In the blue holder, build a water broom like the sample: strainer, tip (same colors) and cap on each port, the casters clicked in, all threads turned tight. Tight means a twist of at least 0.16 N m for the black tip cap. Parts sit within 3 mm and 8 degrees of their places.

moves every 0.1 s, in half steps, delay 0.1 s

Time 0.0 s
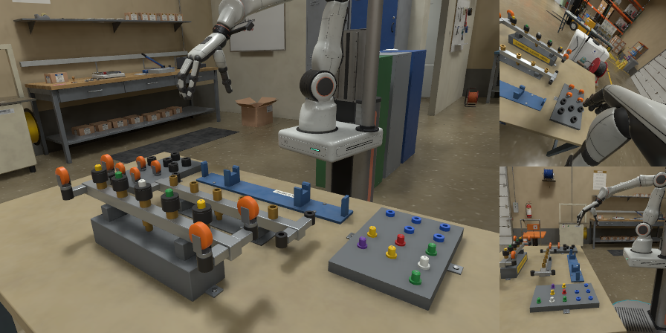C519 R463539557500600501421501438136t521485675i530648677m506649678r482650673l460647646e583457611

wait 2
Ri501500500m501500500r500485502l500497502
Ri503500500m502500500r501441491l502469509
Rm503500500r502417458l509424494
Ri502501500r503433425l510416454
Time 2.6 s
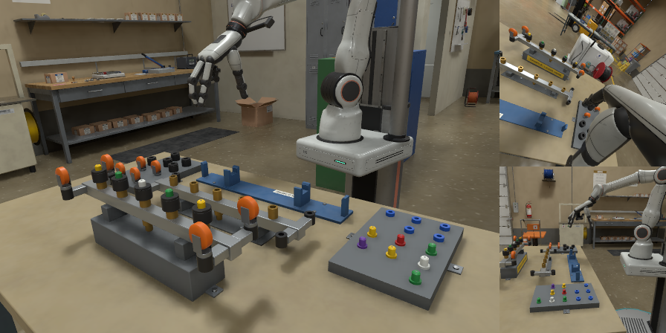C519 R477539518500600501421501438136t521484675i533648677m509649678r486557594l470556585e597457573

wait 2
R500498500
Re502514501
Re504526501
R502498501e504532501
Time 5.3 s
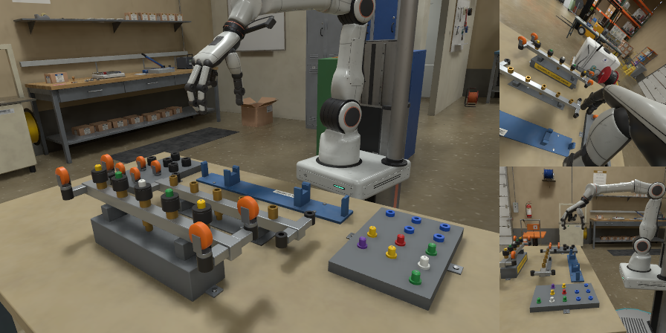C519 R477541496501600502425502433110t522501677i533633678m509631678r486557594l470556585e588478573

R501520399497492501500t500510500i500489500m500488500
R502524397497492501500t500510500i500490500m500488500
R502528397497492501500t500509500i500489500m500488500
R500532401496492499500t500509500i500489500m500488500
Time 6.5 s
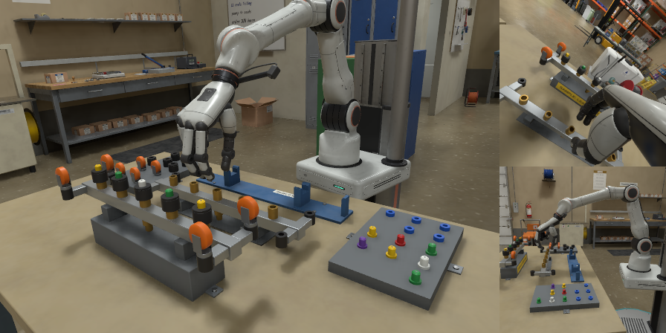C519 R478571439502600503438503422038t522536675i533596677m509596677r486558592l470556583e559483544

hold
Rr500500501
hold
hold
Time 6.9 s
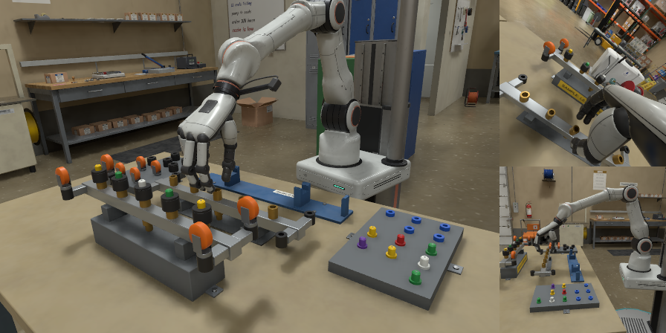C519 R478575438501600501438502421044t521534676i534599678m509599678r486557594l470556584e559483544

hold
hold
R501496506
hold
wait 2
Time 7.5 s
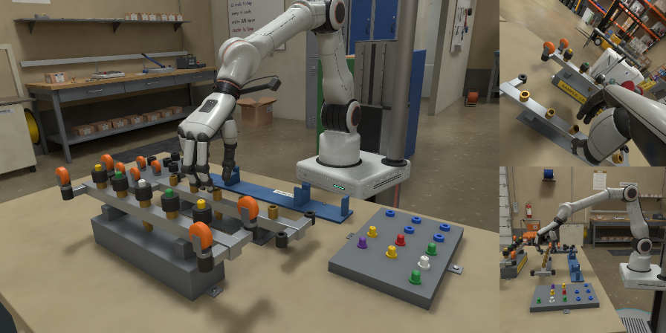C519 R478575438501600501438501421044t521534676i534599678m509599678r486557594l470556584e559483544

R502516494
R502536489499500502500
R503550492
R503552499
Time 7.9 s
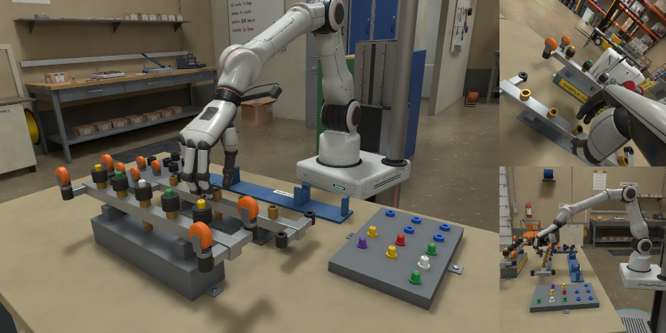C519 R478580437500600501438501421044t521534676i534599678m509599678r486557594l470556584e558484542

R502542504
R501528503
R501512503
hold
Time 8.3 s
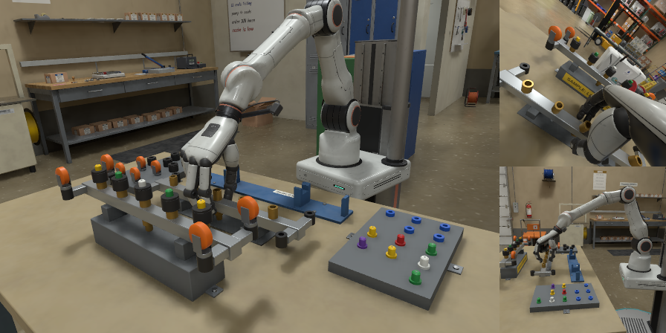C519 R479589437500600501438501421044t521534676i534599678m509599678r486557594l470556584e556485540

hold
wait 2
Rt500505500i500495500m500495500
hold
Ri500494500m500495500
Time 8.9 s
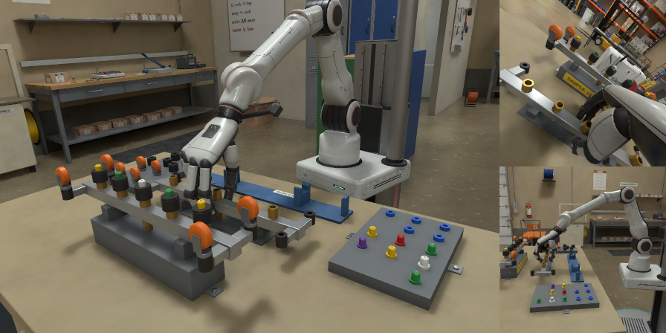C519 R479589437500600501438501421042t521535676i534598678m509598678r486557594l470556584e556485540

Rt500503500i500494500m500495500
Rt500503500i500494500m500495500
Rt500503500i500494500m500495500
Rt500504500i500494500m500495500
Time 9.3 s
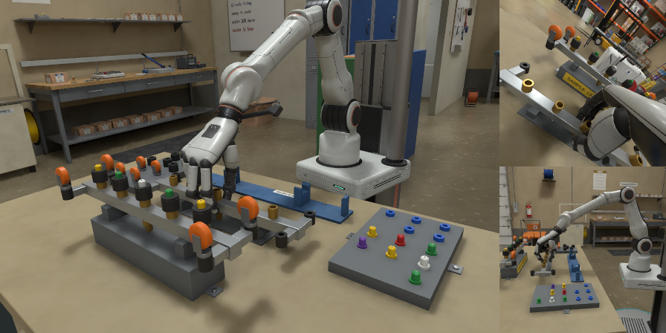C519 R479589437500600501438501421028t521540676i534589678m509590678r486557594l470556584e556485540

Rt500504500i500499499m500495500
Rt500504500m500499500
Rt500505499i499494499m500497499
Rt501518495i498487497m499491496r500500496l500500497
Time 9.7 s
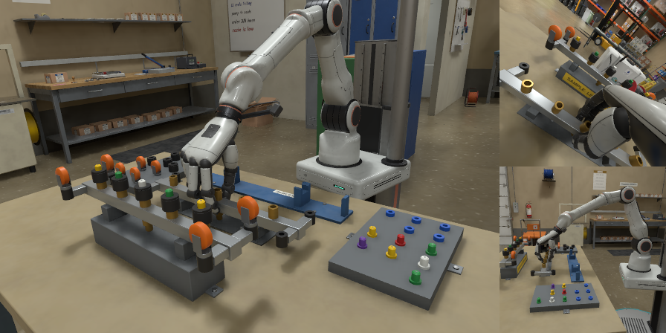C519 R479589437500600501438501421023t522543677i534588678m509588678r486557594l470556584e556485540

Rt503529489i497481494m499485493l501500496
R501492503t503533488i497481493m499484492r500500496
R501478503i496480493m499483493r500500496l501501496
R501464503m499484493r500500496
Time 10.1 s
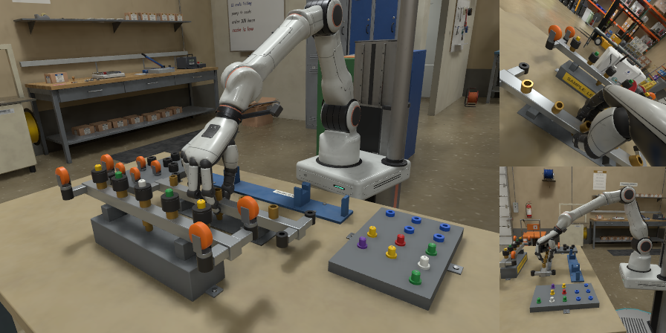C519 R479589437501600501438501421020t521545676i534586678m509586678r486557590l470556581e556485540

R500454500t504533488r500501496l500501497
R510452514r500501496l500501497
R529456536
R544466559r500501496l500501497
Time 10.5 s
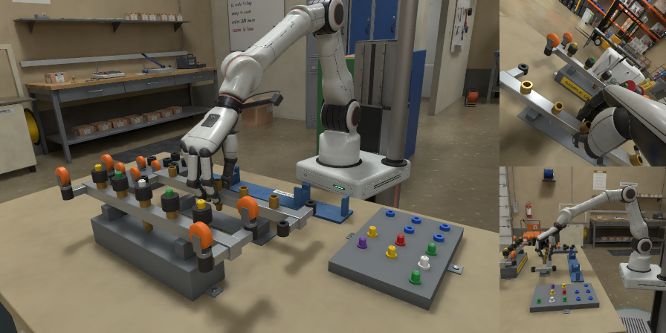C519 R480581439500600501438501421020t521544676i533585678m508586678r486558584l470557576e561482545

R557480573
R561488578
R559492577r499502498l500501498
R559496577
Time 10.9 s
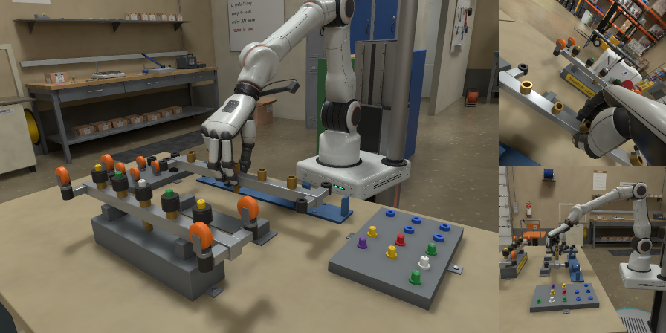C519 R492577454499600500438499421020t521544676i533585678m508586678r486559581l469558573e573478561

R559500577
R554504570
R541508554
R525508534
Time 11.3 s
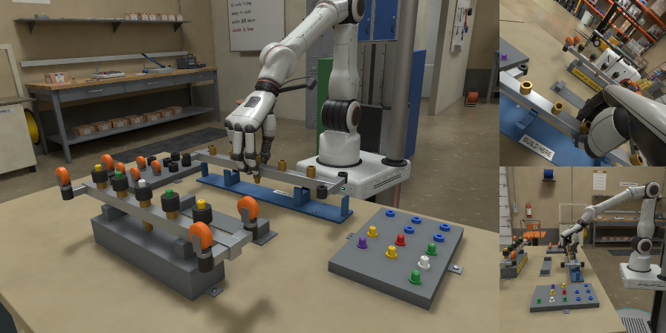C519 R504579469499600499438499422020t521544676i533585678m508586678r486560580l469559572e585478574

R512502515
hold
hold
hold
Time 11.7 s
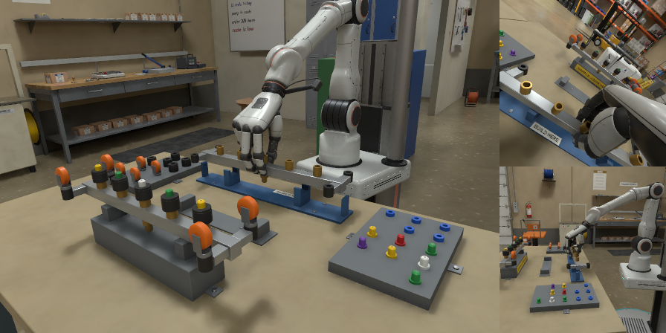C519 R507580472500600500438500421020t521544676i533585678m508586678r486560580l469559572e586478575

R499494502501500498500
R499496502
R497500498499502497500
R497504498498504499500
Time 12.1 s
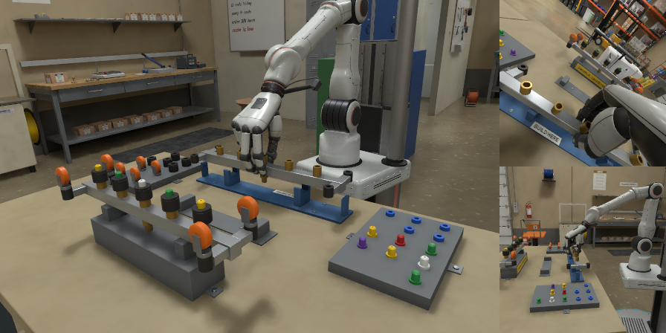C519 R506580472501600501438501421020t521544676i533585678m508586678r486560580l469559572e585478575

R498508499
R502510501
R502508501
R501506503
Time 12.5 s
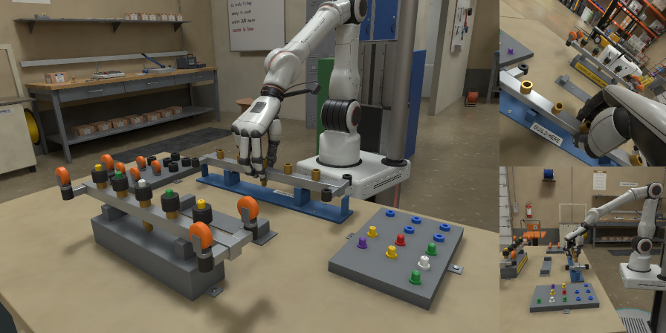C519 R506583471502600500437501422020t521544676i533585678m508586678r486560580l469559572e584478573

R501508503
R499508502
R499506502
R501504503
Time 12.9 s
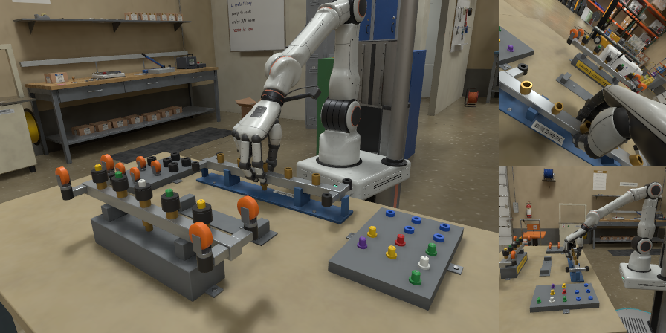C519 R506586471502600500437501422020t521544676i533585678m508586678r486560580l469559572e583478572

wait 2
R501502503t502518495i499491497m500492497
Rt500499500i500499500m500499500
Ri500501500m500501500
Rt500499500i500501500m500502500
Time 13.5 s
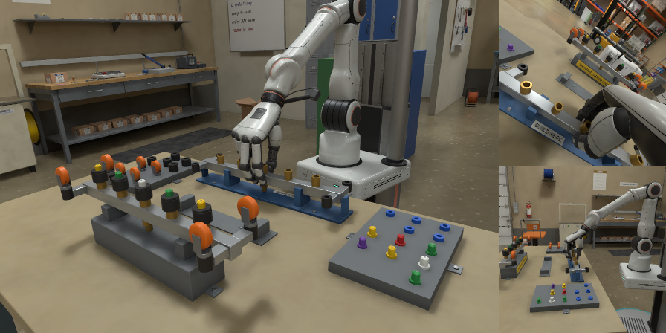C519 R506586471501600500437501422021t521543677i534586679m508586678r486560580l469559572e583478572

Rt500499500i500502500m500502500
Rt500498500i499502500m500502500
Rt500492499i499510499m500509499r500500504l501498505
Rt501494500i500510499m500508500r500498505l500498504
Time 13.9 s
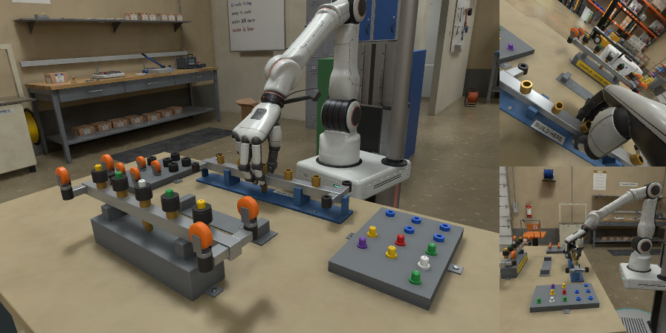C519 R506587472501600500437501422026t521541677i533588679m508589678r486560580l469559572e583478572

Ri501507499r500496506l501498508
Ri501501500r500498507l501499505
R500488500r500500506l501500503
R500468500r500501505l500500502
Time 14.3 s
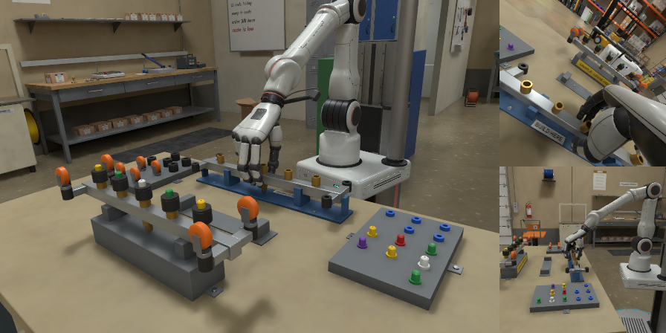C519 R506587472501600500437501422041t521535677i534598678m508597678r486557587l469556580e583478572

R500448500r500500503l500500502
R499436502r500500503l500500502
R499434502l501500502
R501442503
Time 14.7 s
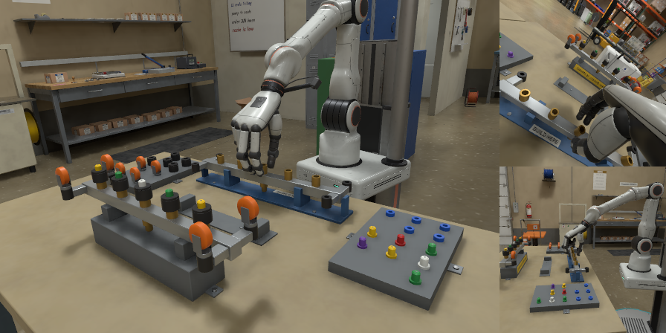C519 R506577471501600500437501422040t521535677i534597678m508597678r486557593l469556582e586478575

R500452500l501499501
R500464500l500499501
R500476500
R499488502
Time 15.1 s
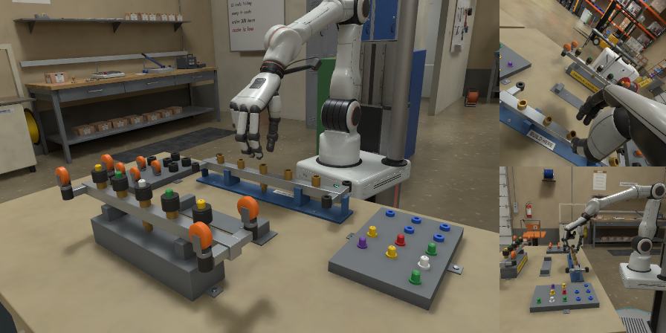C519 R506567472501600500437501423040t521535677i534597678m508597678r486557594l470556584e588478578

hold
hold
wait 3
R500502500
hold
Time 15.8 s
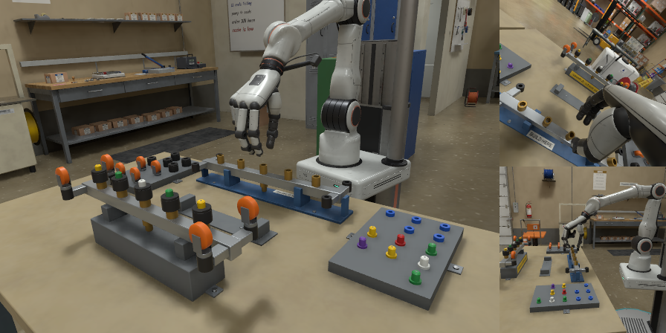C519 R506565472501600500437501423040t521535677i534597678m508597678r486557594l469555584e588478578

hold
hold
Rt500499500i500503501m500499499
Rt500488502i498515503m499488492
Rt500471503i496533503m499473469
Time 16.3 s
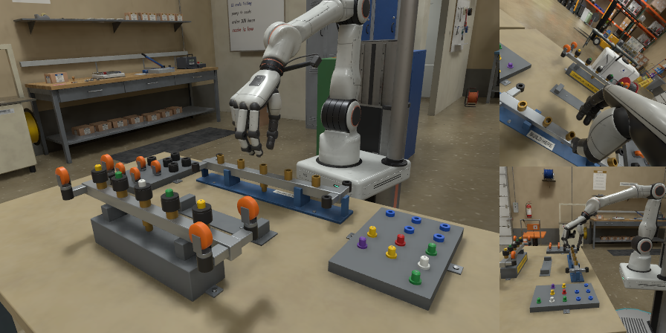C519 R506566471501600500437501423042t521534677i534599679m508596677r486557594l469555584e588478577

Rt500460500i491539499m500471448
Rt501468498i492532495m500484446
Rt500478496i497518496m501496467
Ri496507497m501498485
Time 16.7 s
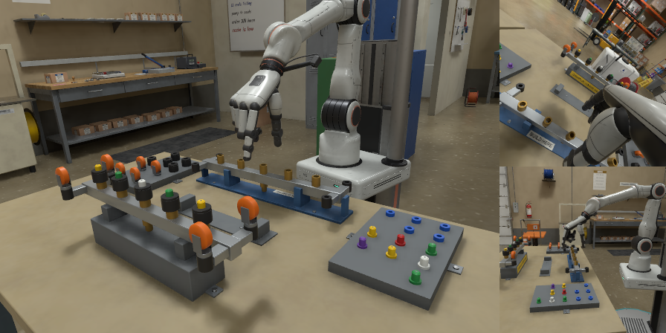C519 R506565471501600500437501423092t522491677i525644678m508564616r486557594l469555584e588478578

Rm501497493
hold
Rt500507501i499497500
Rt500513501i499493500
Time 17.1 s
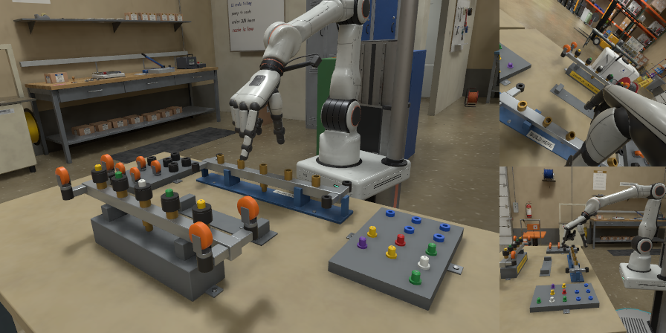C519 R506565471501600500437501423096t521485675i522642678m509562606r486557594l469555584e588478578

Rt500515501i500493499
Rt500512500i500494498
Rt500512500i500492499
Rt500512500i500489500
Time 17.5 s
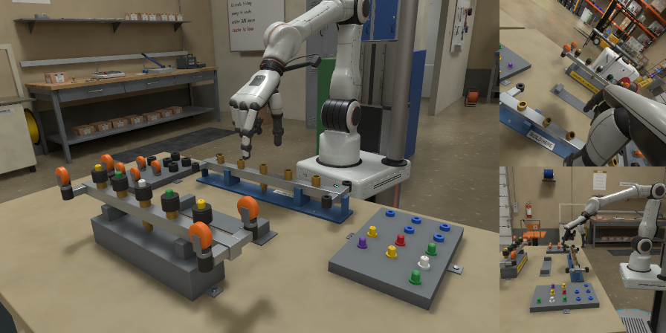C519 R506566471501600500437501423072t521503677i521631678m509561606r486557594l469555584e588478577

Rt500512500i500487500
Rt500510500i500487500
Rt500509497i500488492
Rt500509491i501488484
